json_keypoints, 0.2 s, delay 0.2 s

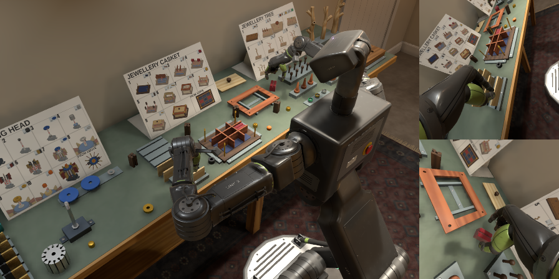R 603 -434 75, 2 0 -100, 84 54 1, 37, tips 15 11 124, 15 82 125, 7 44 74, -10 40 66, -22 39 60. L 368 279 124, 0 -1 -100, -65 76 -1, 0, tips 15 -39 124, 17 -51 125, 6 -44 68, -10 -41 61, -21 -40 55. Base. Camera -391 886 1125, 56 -50 -67, -67 -74 -1
{"right": {"points": [600.9, -434.0, 195.3, 579.0, -449.8, 75.0, 626.4, -419.0, 75.7], "thumb": [15.1, 11.5, 124.5], "index": [15.5, 82.2, 125.3], "middle": [6.5, 43.7, 74.2], "ring": [-9.9, 40.1, 66.3], "little": [-21.5, 39.1, 59.8]}, "left": {"points": [368.4, 279.7, 243.6, 361.9, 286.5, 123.6, 374.9, 271.3, 123.7], "thumb": [14.9, -39.1, 124.2], "index": [17.4, -50.8, 125.4], "middle": [6.1, -43.8, 68.4], "ring": [-9.9, -41.0, 61.0], "little": [-21.2, -40.0, 55.1]}, "base": [0.0, 0.0, 0.000]}

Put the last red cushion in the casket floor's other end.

{"right": {"points": [603.8, -431.4, 174.7, 586.8, -444.2, 54.5, 624.3, -419.4, 55.0], "thumb": [15.1, 19.2, 124.5], "index": [15.5, 73.1, 125.3], "middle": [6.5, 43.7, 74.3], "ring": [-9.9, 40.2, 66.3], "little": [-21.3, 39.1, 59.8]}, "left": {"points": [370.3, 305.8, 244.5, 363.1, 311.9, 124.5, 375.9, 296.6, 124.6], "thumb": [14.9, -42.4, 123.2], "index": [17.4, -47.4, 124.3], "middle": [6.0, -43.8, 69.0], "ring": [-10.1, -40.4, 61.3], "little": [-21.2, -39.3, 56.0]}, "base": [0.0, 0.1, 0.000]}
